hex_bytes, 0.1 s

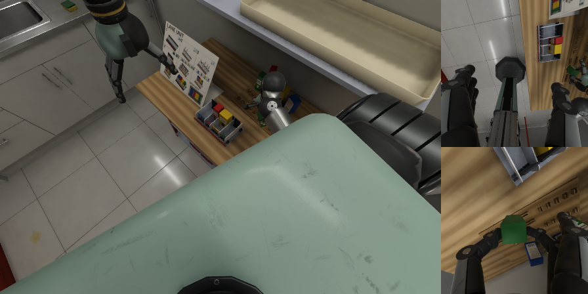R 194 642 450, 8 98 17, -27 -14 95, 35, tips 0 -28 144, 23 78 145, 0 25 146, -23 85 143. L -190 316 328, 0 100 0, 86 0 52, 126, tips 0 76 145, 23 -74 147, 0 -74 147, -23 -74 147. Base. Head -31 66. Camera 819, 0 91 40, 100 0 0

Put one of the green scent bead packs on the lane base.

8BC8197B37BF8779A1D70800800800800800800800800800800800800800800800800800800000800800800800800800800800800800800800800800800800800
